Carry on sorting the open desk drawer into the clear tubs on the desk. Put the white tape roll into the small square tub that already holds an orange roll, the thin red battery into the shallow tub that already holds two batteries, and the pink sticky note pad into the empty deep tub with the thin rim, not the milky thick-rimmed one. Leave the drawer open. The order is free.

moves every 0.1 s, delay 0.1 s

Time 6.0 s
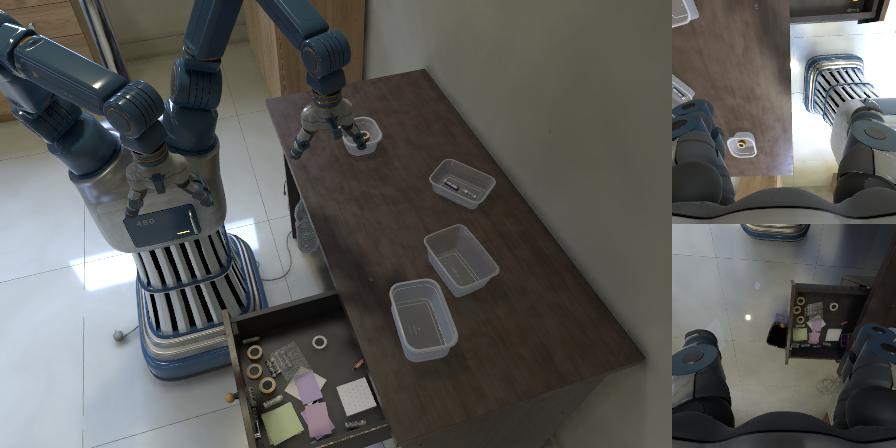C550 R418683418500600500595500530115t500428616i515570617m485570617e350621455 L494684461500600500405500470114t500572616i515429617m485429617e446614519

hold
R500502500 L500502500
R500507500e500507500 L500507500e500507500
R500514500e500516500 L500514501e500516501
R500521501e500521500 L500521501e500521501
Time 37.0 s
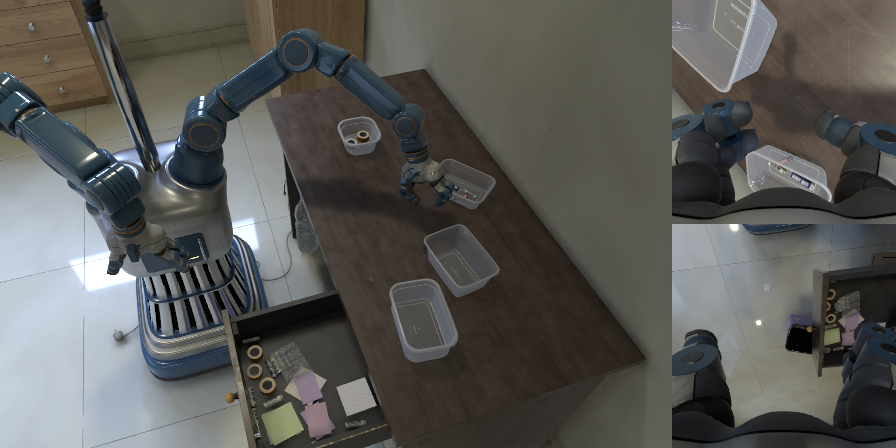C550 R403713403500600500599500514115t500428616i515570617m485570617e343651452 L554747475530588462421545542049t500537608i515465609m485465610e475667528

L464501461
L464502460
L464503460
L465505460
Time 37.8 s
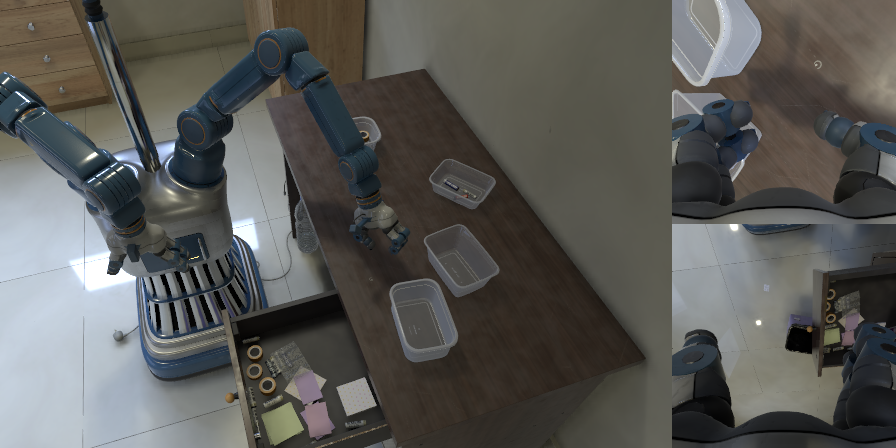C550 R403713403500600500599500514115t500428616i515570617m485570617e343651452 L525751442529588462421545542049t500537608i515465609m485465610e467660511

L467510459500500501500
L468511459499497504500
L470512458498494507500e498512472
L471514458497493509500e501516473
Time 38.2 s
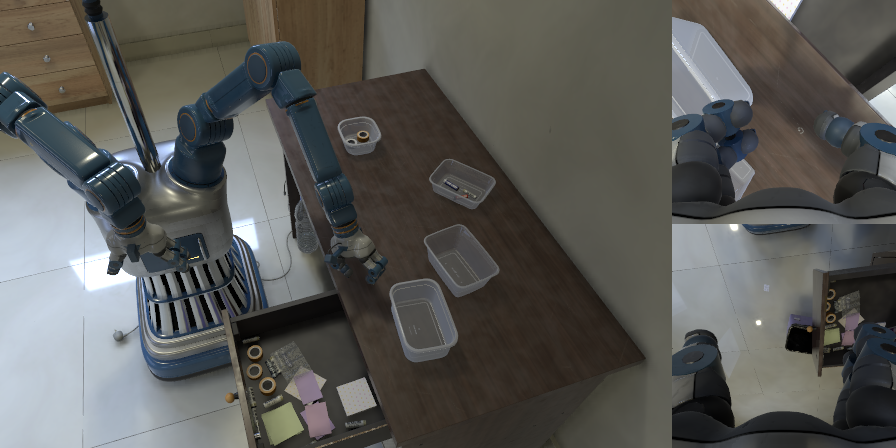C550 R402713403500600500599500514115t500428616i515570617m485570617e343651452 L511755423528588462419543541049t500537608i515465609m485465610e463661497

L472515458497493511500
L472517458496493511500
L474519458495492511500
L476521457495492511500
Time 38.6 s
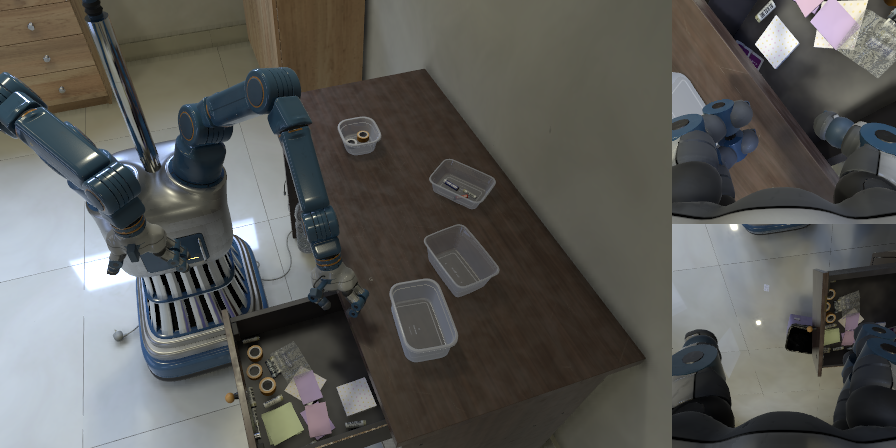C550 R403713403500600500599500514115t500428616i515570617m485570617e343651452 L499762405518590461410531530049t500537608i515465609m485465610e464669484

L479523458495493510500
L482525458494493509500
L485527459494494509500
L489531461493494509500
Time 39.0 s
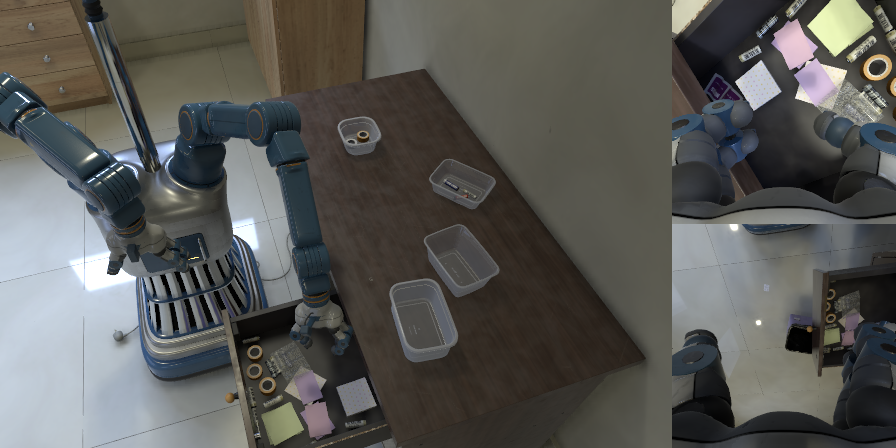C550 R402713403500600500599500514115t500428616i515570617m485570617e343651452 L488774383508589455403517516049t500537608i515465609m485465610e464687469

L494533463493494508500
L499528471494495507500
L502521480495497505500
L502511490497498502500
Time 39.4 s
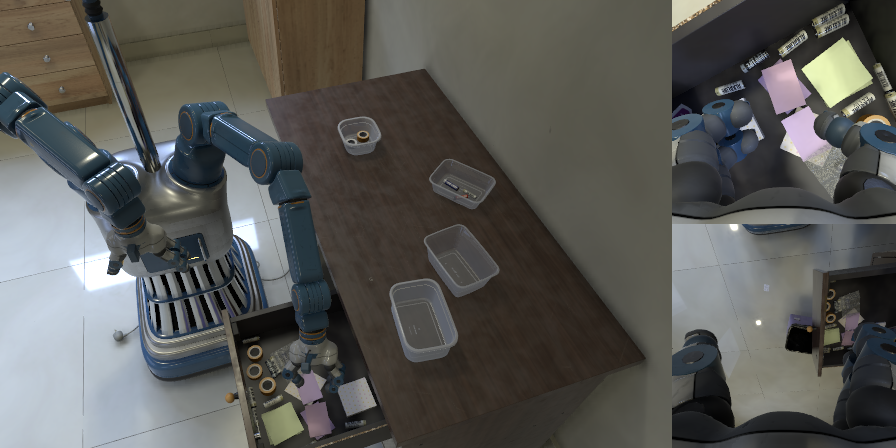C550 R403713403500600500599500514115t500428616i515570617m485570617e343651452 L486786370502586448400506507049t500537608i515465609m485465610e464702462

L501504497
hold
hold
L500508498
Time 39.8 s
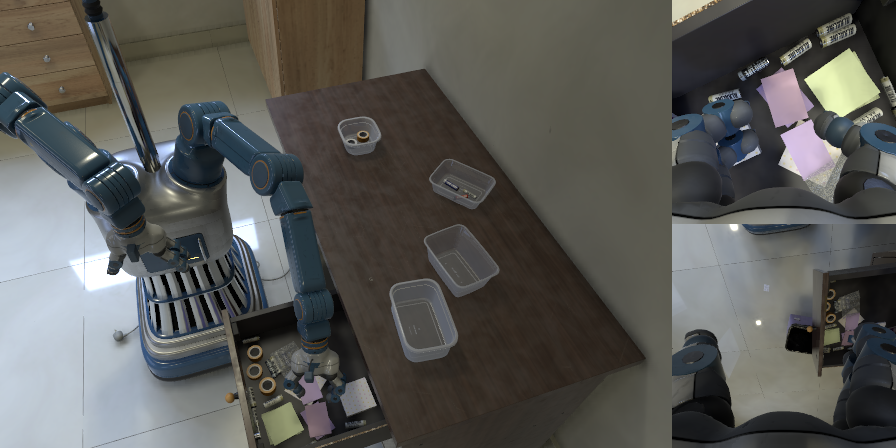C550 R402713403500600500599500514115t500428616i515570617m485570617e343651452 L486789367501584446400505505049t500537608i515465609m485465610e464707461

L500517494
L500523491500501500500
L501525491
L500522493
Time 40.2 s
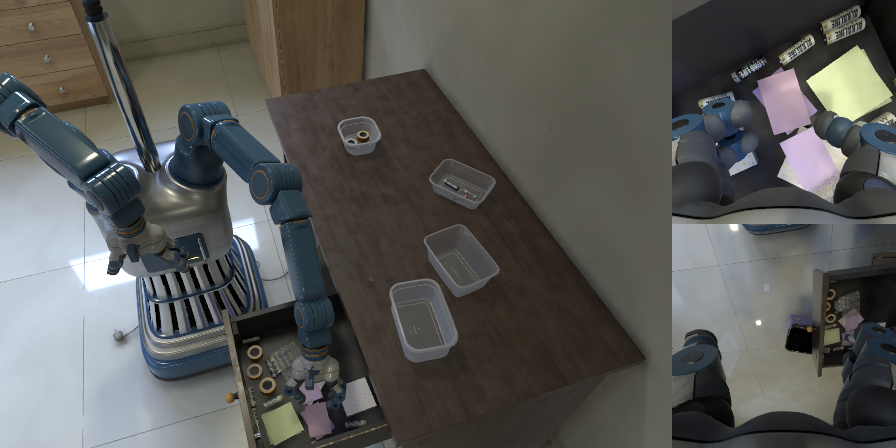C550 R403713403500600500599500514115t500428616i515570617m485570617e343651452 L486795364501584446400505506049t500537608i515465609m485465610e463714459

L500516495
L500512497499500500500
L500510499
L500505500
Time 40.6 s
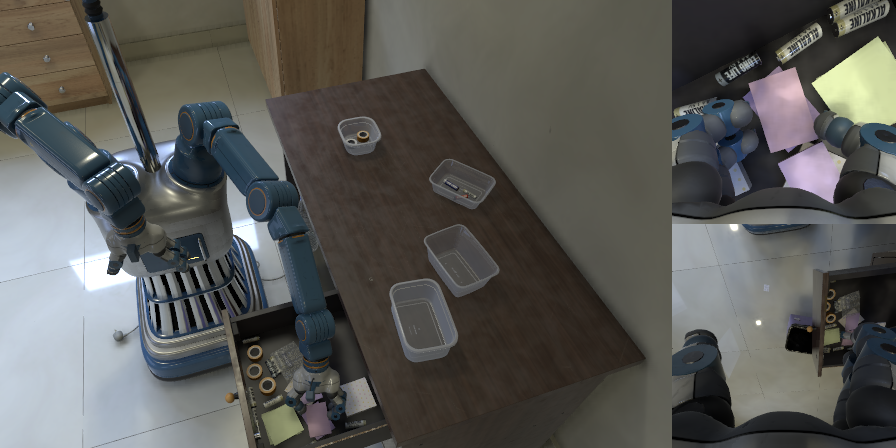C550 R402713403500600500599500514115t500428616i515570617m485570617e343651452 L487804362500584446400505506049t500537608i515465609m485465610e460725457

hold
hold
L500501500t500494500i500505500m500506500
L500502500t500488500i500511500m500511500
Lt500488500i500512500m500512500
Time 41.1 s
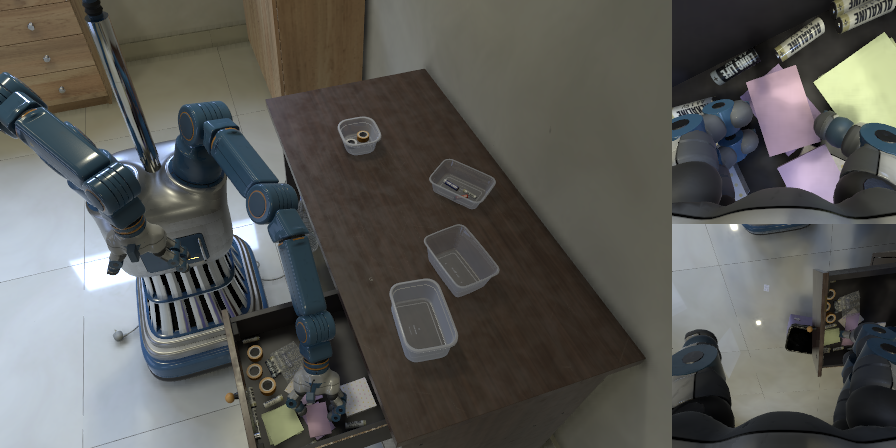C550 R403713403500600500599500514115t500428616i515570617m485570617e343651452 L487805362500584446400505506048t500536608i515466610m485466610e460726456

Lt500499499i500502499m500501499
Lt500498498i500501499m500503498
Lt500496496i500500498m500505496
Lt500495497i500502498
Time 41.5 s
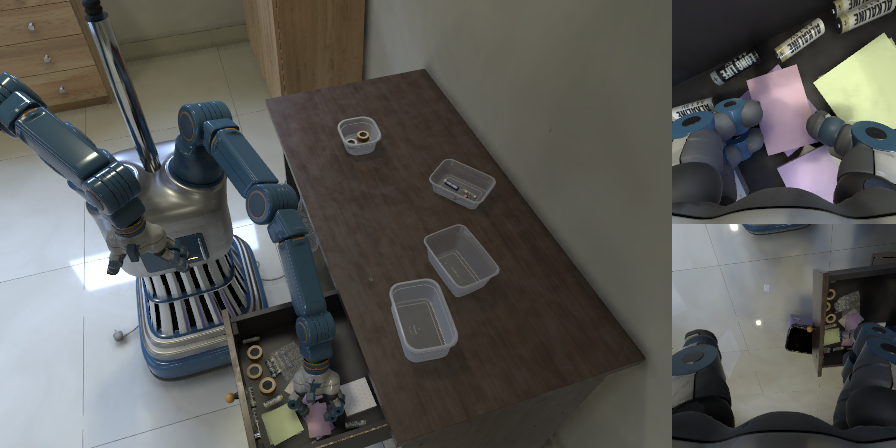C550 R403713403500600500599500514115t500428616i515570617m485570617e343651452 L487805362500584446400505506036t500531608i515473609m485470610e460727456

L500500501t500494498i500503499m500507498
L500495501m500507497
L500490502t500496498i500501500
L499483503t500498499i500499501m500506498
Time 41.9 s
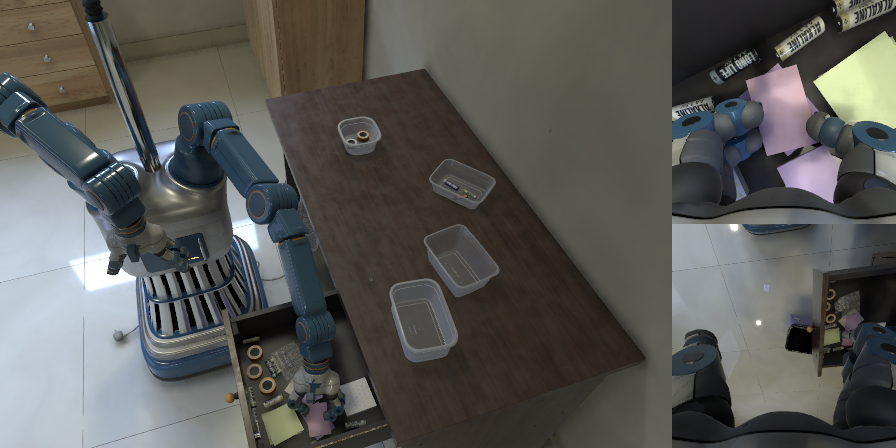C550 R403713403500600500599500514115t500428616i515570617m485570617e343651452 L487805362500584446400505506035t500530608i515475608m485469610e460726457

L499479506i500498501m500505498
L500475508
L500473510
L500478509
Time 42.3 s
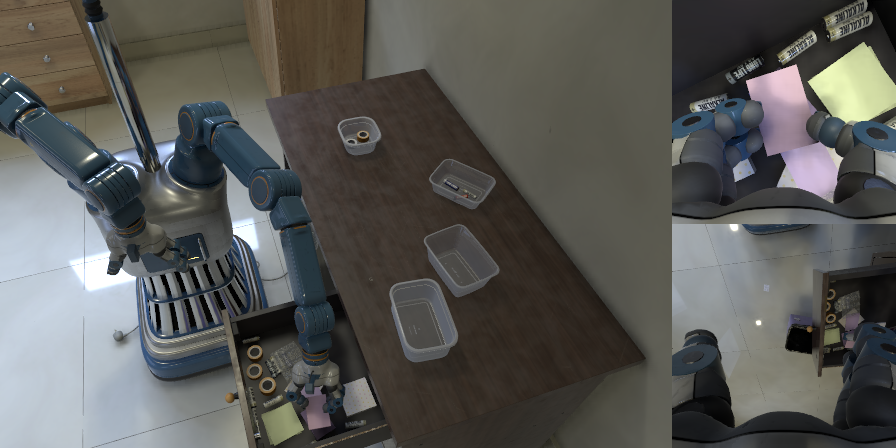C550 R403713403500600500599500514115t500428616i515570617m485570617e343651452 L487796365501584446400505506036t500530608i515474608m485469610e463715459

L500485507
L500493503
hold
hold
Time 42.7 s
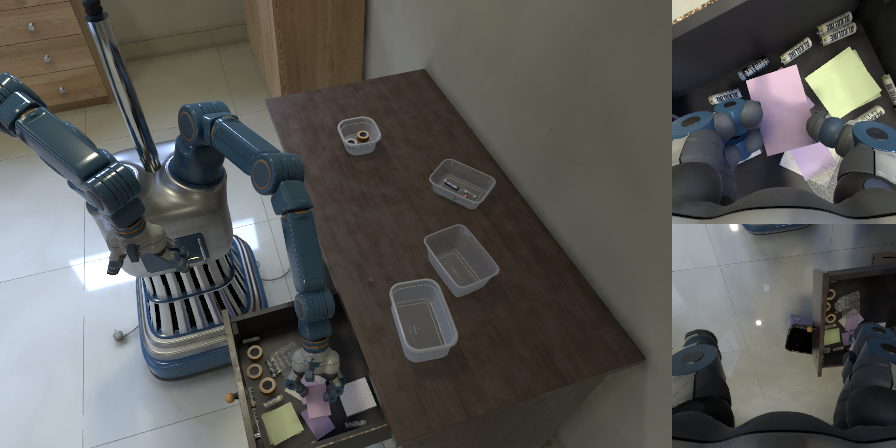C550 R403713403500600500599500514115t500428616i515570617m485570617e343651452 L487789367501584446400505506036t500530608i515474609m485469610e465707461

hold
hold
L502488506502501499500
L506475511503502497500
L511464516504503495500
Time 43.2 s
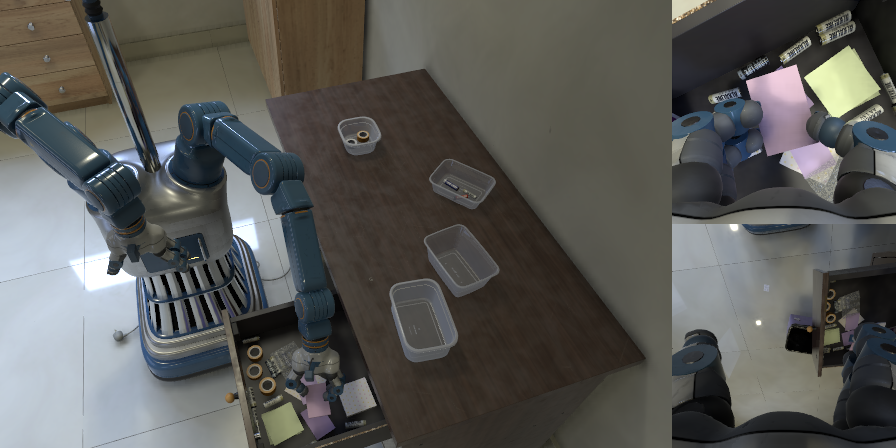C550 R403713403500600500599500514115t500428616i515570617m485570617e343651452 L487788368501585447400505507036t500530608i515474609m485469610e465705462

L515460521506504495500e505469517
L520459524506505494500e506470519
L525461526506505494500m500506497
L527464526506505494500t500497499i500501500
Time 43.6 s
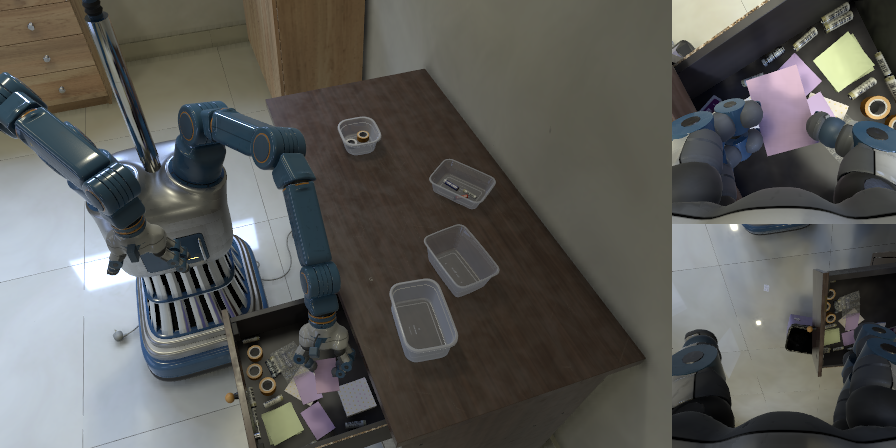C550 R403713403500600500599500514115t500428616i515570617m485570617e343651452 L495769378505588454402514515036t500530608i515474609m485469610e467688470

L529467526505505493500t500496498i500501499
L532470527505505493500t500496499
L534471528505505493500t500498499i500499500m500504498
L535474528505505493500
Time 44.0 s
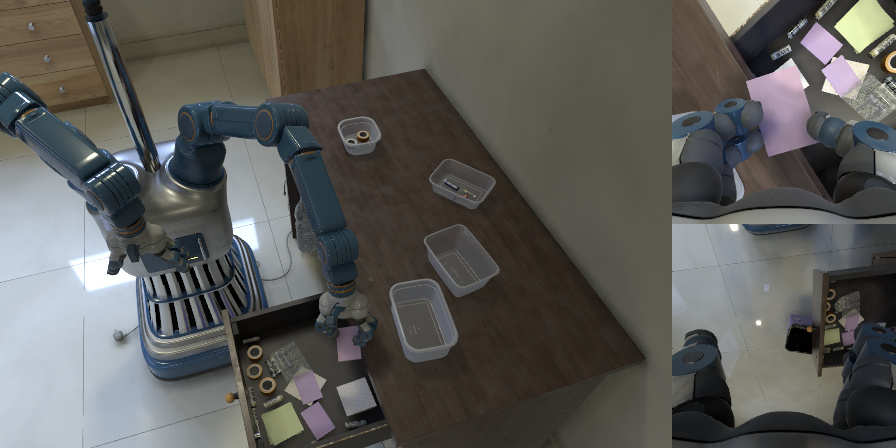C550 R403713403500600500599500514115t500428616i515570617m485570617e343651452 L506756388511591460405521522036t500531608i515475608m484470610e468682476

L536476528504505493500
L537478528504506492500
L539480528504506492500
L540482528504505492500
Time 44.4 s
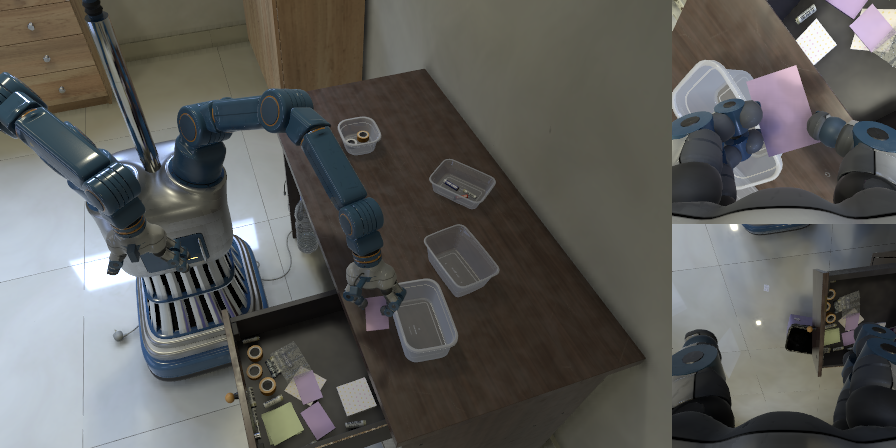C550 R403713403500600500599500514115t500428616i515570617m485570617e343651452 L522746401518592464410530532036t500531608i515474608m484470610e471678483

L540484528503505492500
L540485528503506492500
L541487528503506492500
L542490528503506492500
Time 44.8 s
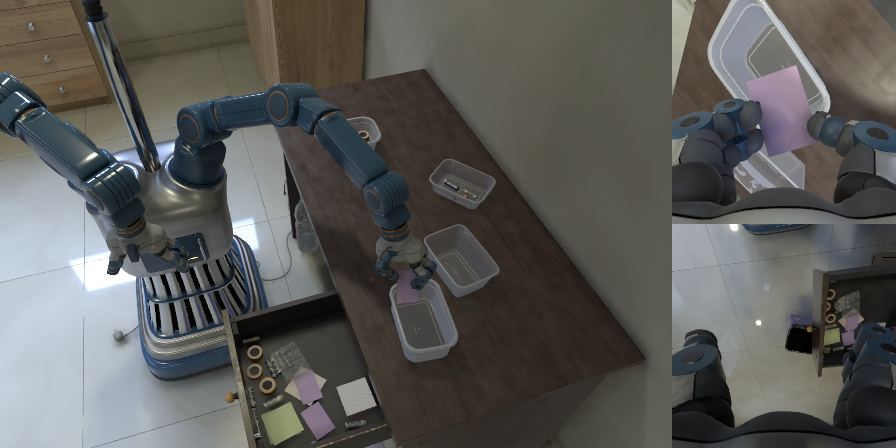C550 R402713403500600500599500514115t500428616i515570617m485570617e343651452 L540738413526591467417538541036t500531608i515474608m484470610e474679488

L543492528503507492500
L543494528502507491500
L543497528502506491500
L542500527502506491500
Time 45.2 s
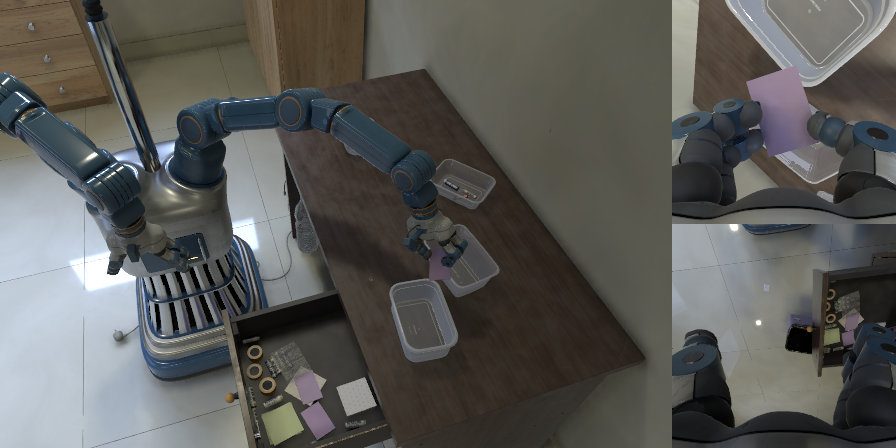C550 R403713403500600500599500514115t500428616i515570617m485570617e343651452 L561735427535588468429547552036t500531608i515474608m484470610e481688492

L539505524501507492500t500497499
L531509519501506493500
L520510513501503495500
L510505506
